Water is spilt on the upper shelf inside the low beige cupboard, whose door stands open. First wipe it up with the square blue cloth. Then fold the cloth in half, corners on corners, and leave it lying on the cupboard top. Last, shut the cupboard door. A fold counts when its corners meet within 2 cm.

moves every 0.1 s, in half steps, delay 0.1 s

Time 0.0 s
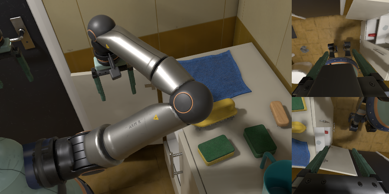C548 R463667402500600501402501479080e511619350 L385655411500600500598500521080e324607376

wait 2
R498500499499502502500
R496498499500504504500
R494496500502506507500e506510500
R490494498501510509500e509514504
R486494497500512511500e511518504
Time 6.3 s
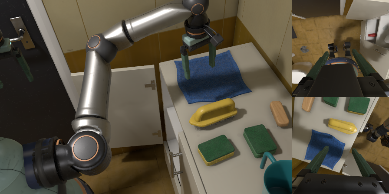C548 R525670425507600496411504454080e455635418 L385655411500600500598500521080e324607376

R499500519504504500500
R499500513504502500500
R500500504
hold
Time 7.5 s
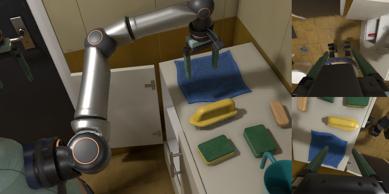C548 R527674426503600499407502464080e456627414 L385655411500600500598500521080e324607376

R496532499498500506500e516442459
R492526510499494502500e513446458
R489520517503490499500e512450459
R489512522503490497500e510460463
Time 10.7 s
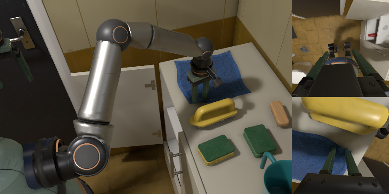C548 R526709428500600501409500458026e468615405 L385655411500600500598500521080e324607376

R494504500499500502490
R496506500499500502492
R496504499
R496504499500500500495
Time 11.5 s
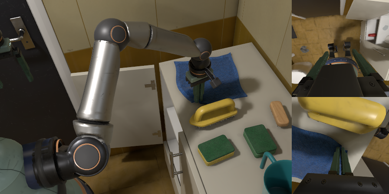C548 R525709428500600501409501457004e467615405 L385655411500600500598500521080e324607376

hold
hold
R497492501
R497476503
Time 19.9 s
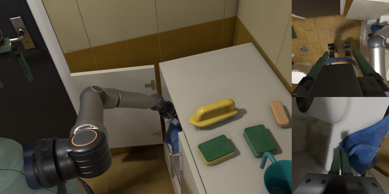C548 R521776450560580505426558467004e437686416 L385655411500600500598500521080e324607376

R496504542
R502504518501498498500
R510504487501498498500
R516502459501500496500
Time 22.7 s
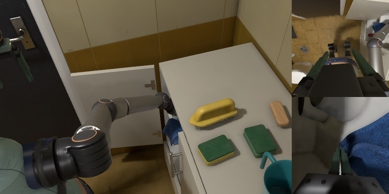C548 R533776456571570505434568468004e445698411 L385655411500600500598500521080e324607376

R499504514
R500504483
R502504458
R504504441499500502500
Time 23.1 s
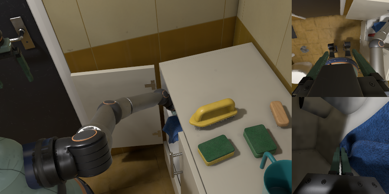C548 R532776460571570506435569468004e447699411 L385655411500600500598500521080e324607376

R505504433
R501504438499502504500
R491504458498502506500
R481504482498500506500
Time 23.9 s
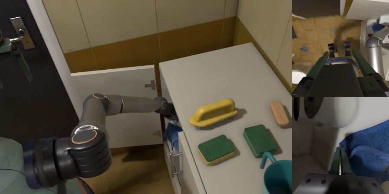C548 R528776449566575505430564468004e438692414 L385655411500600500598500521080e324607376

R453504548499500513500
R454500540500498511500e500480511
R460488519500498511500e490468515
R467474497500500511500
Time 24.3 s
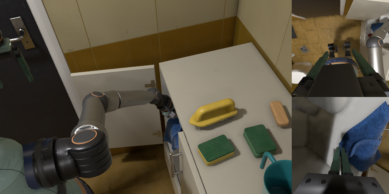C548 R519776457561579505426559467004e438689415 L385655411500600500598500521080e324607376

R468462479500500511500
R461456469499498513500
R446454468499498514500
R435454470499498514500
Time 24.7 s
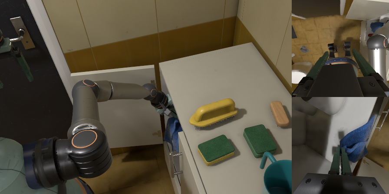C548 R512770455554584506422553467004e431676418 L385655411500600500598500521080e324607376

R431456473500496515500
R433460478500496515500
R448470484499498513500e483442493
R468480489499498508500e493460495
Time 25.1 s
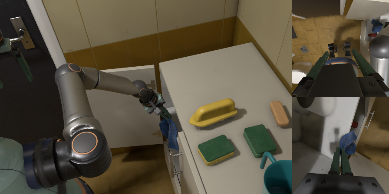C548 R498760449545589508417544465004e423658418 L385655411500600500598501521080e324607376

R485490494
hold
hold
hold
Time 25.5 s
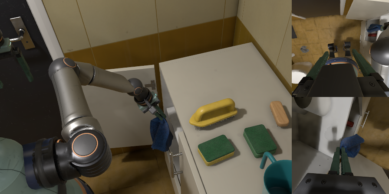C548 R492756447540591508416540464004e422653417 L385655411500600500598500521080e324608376

hold
hold
hold
hold
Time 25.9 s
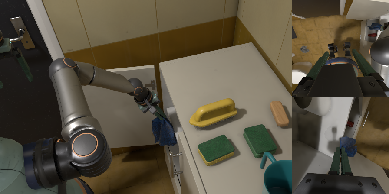C548 R492756447540591508416540464004e422653417 L385655411500600500598500521080e324608376

R493488502500502506500
R483472504499502513500
R472450506497502523500
R460434508494504530500
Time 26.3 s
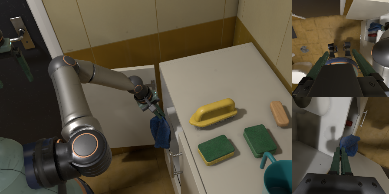C548 R491754447538592507414538465004e422650417 L385655411500600500598500521080e324608376

R455422510495506535500
R456418513496506533500
R463416518496506531500
R476418523497504525500e524450488
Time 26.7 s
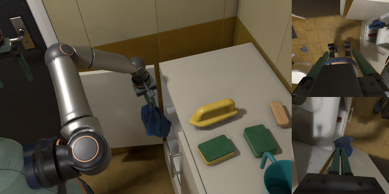C548 R481737450514599503407514467004e425636414 L385655411500600500598500521080e324608376

R493420529499502514500e523462492
R506424535499502508500e519476495
R510424539e520482497
R513428537499500504500e524486499
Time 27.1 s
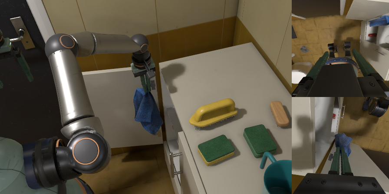C548 R478721455503600501405503469004e430628412 L385655411500600500598500521080e324607376

R520432536e532488502
R527450530499502502500
R540470524501504503500
R550494515501504503500
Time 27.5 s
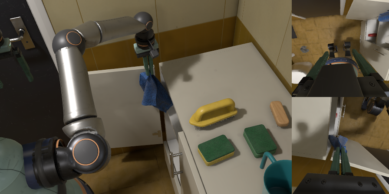C548 R483704463501600500404501470004e436625413 L385655411500600500598500521080e324607376

R556504511
R557508508500504500500
R555508498500508500500
R551506486500512500500
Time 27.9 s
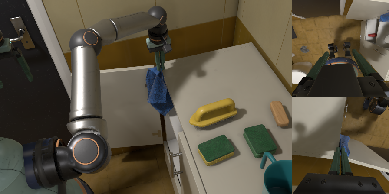C548 R495704466500600500404500473004e447629416 L385655411500600500598500521080e324607376

R548502472501514498500
R546500460501516498500
R542500459500518500500e519484490
R545500458500518500500
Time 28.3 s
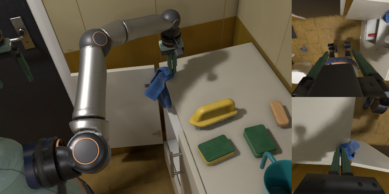C548 R505705460500600501402500483004e452629416 L385655411500600500598500521080e324607376

R545500458500516500500
R546500460500516500500
R548500465500516500500
R552500471498514499500
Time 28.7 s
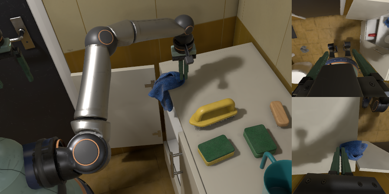C548 R514705452500600501400500494004e457626414 L385655411500600500598500521080e324608376

R555500475498514499500
R556502473500514500500
R556502473500512500500
R557500475501512498500
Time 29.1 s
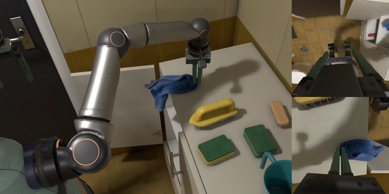C548 R527705445500600500400500506004e466628413 L385655411500600500598500521080e324608376

R557500482503510497500
R559500487505506493500
R562500495508502490500
R562500501510500487500e534500485
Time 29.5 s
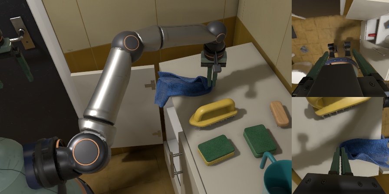C548 R540705441502600502401502513004e475630411 L385655411500600500598500521080e324608376

R563500504510498485500e531502487
R563500504512498485500
R564500506513498484500
R562498512512496481500
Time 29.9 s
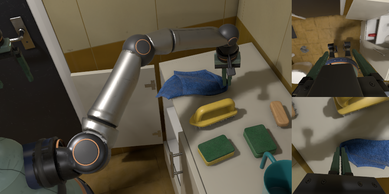C548 R554705441512599510401511512004e482632408 L385655411500600500598500521080e324607376

R556498522513492479500
R550500531511488477500
R547500538512484475500
R540500540512482475500
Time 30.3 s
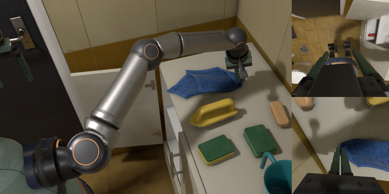C548 R566705446525595520403524507004e487634407 L385655411500600500598500521080e324607376

R529498531510486480500
R518498520505492487500
R509500510503496493500
hold
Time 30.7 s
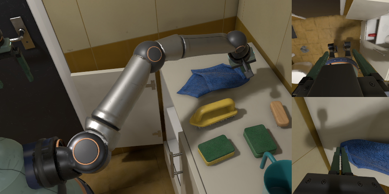C548 R573704453536589530407537500004e488636407 L385655411500600500598500521080e324607376

hold
hold
R500500500500500500510
R502500501500500500503
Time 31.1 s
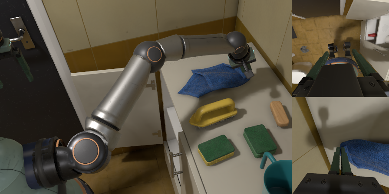C548 R573705453536588531408538499004e488636407 L385655411500600500598500521080e324607376

R502500501500500500508
R504502500
R504502500500500500512
R504500501
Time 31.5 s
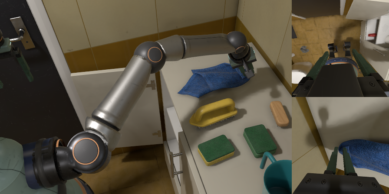C548 R574705453536588531408538499016e489637406 L385655411500600500598500521080e324607376

R504490501500500500509
R503476499
R496462499499498502500
R487452499497494503500
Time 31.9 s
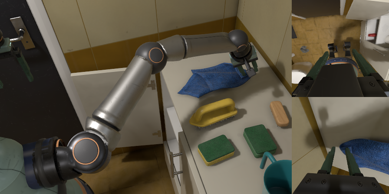C548 R575702453536588530408538499033e489636406 L385655411500600500598500521080e324607376

R473452498491488505500
R457458496488482508500
R445466493486478509500
R439470491483474510500
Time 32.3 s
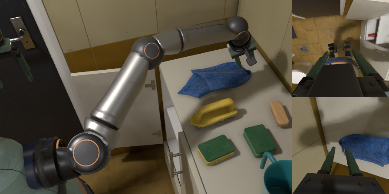C548 R569692452530591528407534489033e487631405 L385655411500600500598500521080e324607376

R437472490480472512500e483474495
R437472490480472512500e484476496
R437470490480472512500
R435470489480472512500
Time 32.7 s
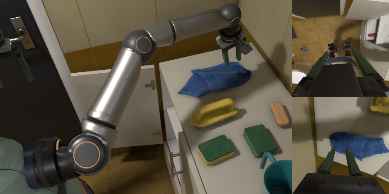C548 R557687450519596521408525469033e482625405 L385655411500600500598501521080e324608376

R437472490482474512500
R442474490482474512500
R452478492485478511500
R466484493489486506500
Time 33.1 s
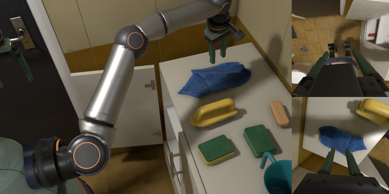C548 R542679448506599508416510446033e478621405 L385655411500600500598500521080e324607376

R482490497494492504500
R492496499
hold
R500500500500500500500
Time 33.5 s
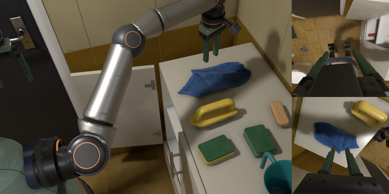C548 R537677447502600503420504440033e477621405 L385655411500600500598500521080e324607376

R500500500
R501506498
R502512494501502498500
R504524491501504496500
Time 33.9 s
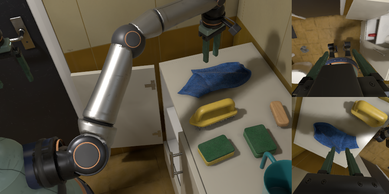C548 R537677447502600503420504440033e476621405 L385655411500600500598500521080e324607376

R504536484502504494500
R506550479502506494500
R506556474505506493500e481492503
R506556474505506493500e482492502
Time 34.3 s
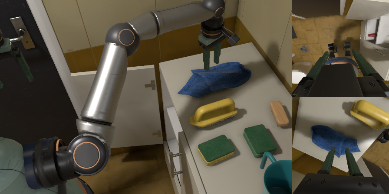C548 R538684444505600504419507442033e472620407 L385655411500600500598500521080e324607376

R505550476503506493500e488498504
R505542483502506494500
R503530488501504496500
R503516493501502498500
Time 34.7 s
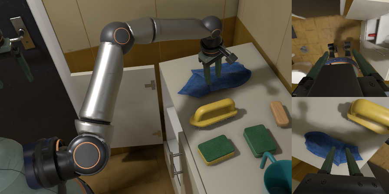C548 R539696438511599507417513446033e469619407 L385655411500600500598500521080e324608376

hold
hold
hold
R502506501
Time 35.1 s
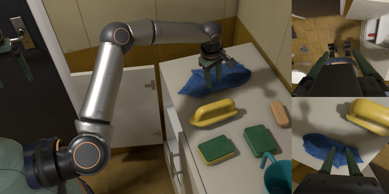C548 R540698438512599508416514447033e469619407 L385655411500600500598500521080e324608376

R504514501
R506524502
R506530502
R506526502
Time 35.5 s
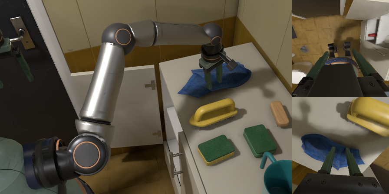C548 R540702438512599508416514447033e470621408 L385655411500600500598500521080e324608376

R504518501
R502510501
hold
hold
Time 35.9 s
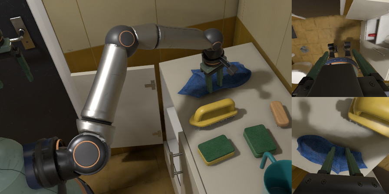C548 R541706438512599508416514447034e471623409 L385655411500600500598500521080e324608376

hold
R500500500500500500493
R502500501500500500490
R502500501500500500490
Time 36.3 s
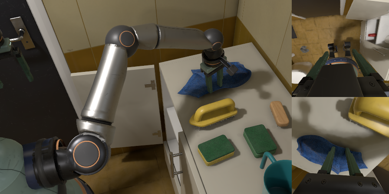C548 R541706438512599508416514447033e471623409 L385655411500600500598500521080e324608376

R502500501500500500490
R501500503
R501502503500500500493
R502502501500500500493
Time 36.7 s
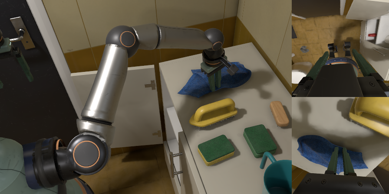C548 R542706438512599508416514447014e472624409 L385655411500600500598500521080e324608376

R504502501
R504500501500500500495
hold
hold
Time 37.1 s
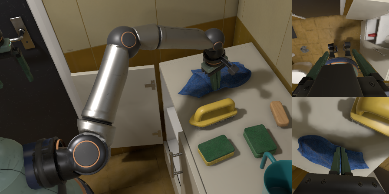C548 R542706439512599508416514447000e472624409 L385655411500600500598500521080e324608376

R500502500
hold
hold
hold
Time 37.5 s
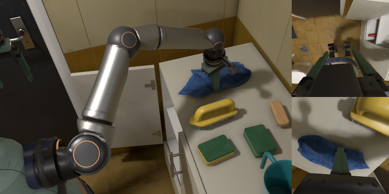C548 R542706439512599508416514447000e473624409 L385655411500600500598500521080e324608376

R500492500500500500510
R498486499500500500516
R496484499
R496488499500500500518
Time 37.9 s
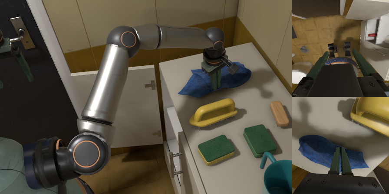C548 R542705439512599508416514447009e472624409 L385655411500600500598500521080e324608376

R496496499
R494504498500500500509
R496510499
R498512499
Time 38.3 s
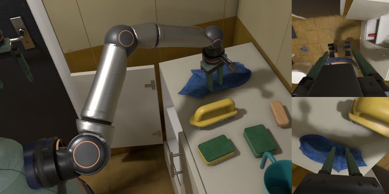C548 R541704438512599508416514447034e471623409 L385655411500600500598500521080e324608376

R499516497
R499516497
R500510500
hold
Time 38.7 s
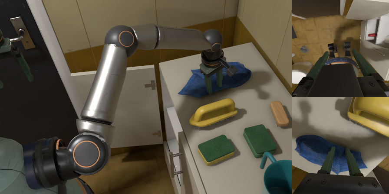C548 R541707438512599508416514447034e471624409 L385655411500600500598500521080e324608376

hold
hold
R502500501500502500492
R503500499500502500490
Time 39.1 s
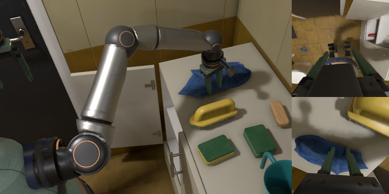C548 R541707438512599508416514447034e471624409 L385655411500600500598500521080e324608376

R503502499500500500490
R504502501500500500490
R504502501
R503502499500500500493
